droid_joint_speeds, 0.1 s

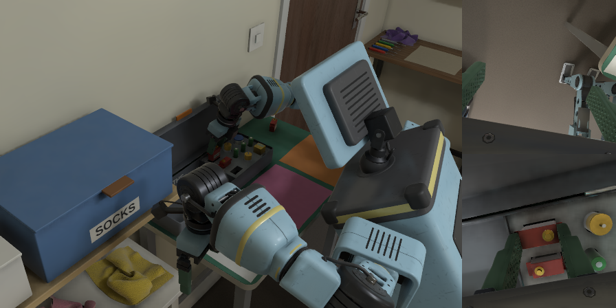R joints 138 19 -85 76 -98 94 -113, 654 -100 103, 29 -5 -96, -18 -98 0, 39. L joints 40 125 14 101 129 -98 18, 404 450 232, 0 0 -100, 0 -100 0, 110. Torso joints 242. Base. Camera 112 1002 966, 33 -74 -59, -90 -44 6

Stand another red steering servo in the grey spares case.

[-0.04, 0.01, -0.02, 0.03, -0.02, -0.03, 0.02, 0.70, 0.00, 0.00, 0.00, 0.00, 0.00, 0.00, 0.00, 0.00, 0.000, 0.000, 0.000, 0.00]
